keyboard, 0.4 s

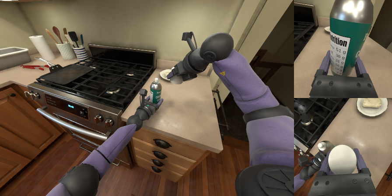R 118 189 364, -23 72 66, 94 0 33, 52. L 46 334 383, 53 2 85, 85 0 -53, 53. Camera 1318, 0 65 76, 100 0 0

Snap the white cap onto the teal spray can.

R> a3 r11 w2 x2 L> x3
